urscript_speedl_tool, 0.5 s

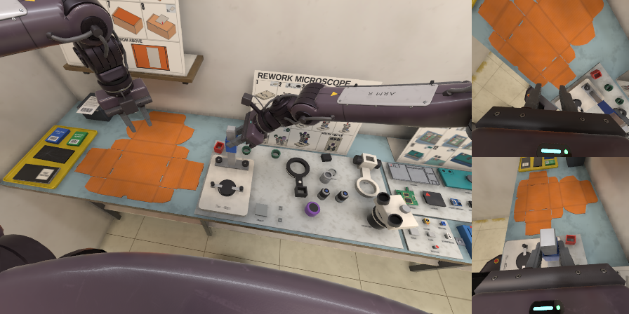R -13 495 413, -70 71 11, 17 1 99, 30. L -276 409 399, 0 100 0, 85 0 52, 36. Base. Camera 673, 0 82 57, 100 0 0

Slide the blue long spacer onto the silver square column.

speedl(in_tool([-0.095, 0.000, 0.094, 0.00, 0.00, 0.00]), a=5) # right
rq_move(210) # right
speedl(in_tool([0.000, 0.000, 0.000, 0.00, 0.00, 0.00]), a=5) # left
rq_move(172) # left
set_base([0.000, 0.000, 0.000])
